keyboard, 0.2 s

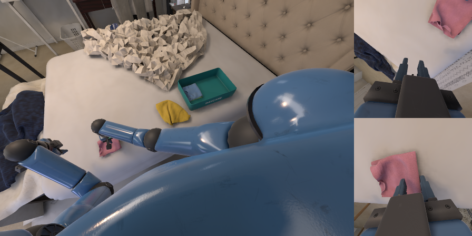R -421 769 251, -13 99 2, 84 11 53, 39. L -612 628 151, -29 93 23, 67 37 -64, 28. Base. Camera 809, 0 88 48, 100 0 0

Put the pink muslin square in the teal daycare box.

R> f2
